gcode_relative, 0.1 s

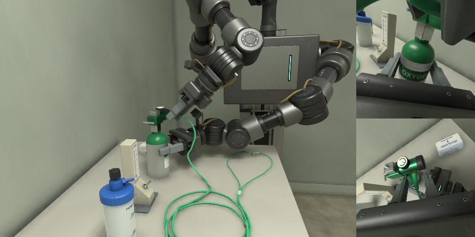R 521 -305 1023, -2 -71 -70, -95 24 -21, 34. L 557 -353 936, 67 -74 -3, -74 -67 0, 64. Camera 1290 -132 1229, -94 -20 -26, -19 98 -4

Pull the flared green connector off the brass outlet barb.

T1 G91 G1 X-0.3 Y-0.3 Z0.0
T2 G91 G1 X0.0 Y0.0 Z0.0 A0.0 B0.0 C0.0 S53.7
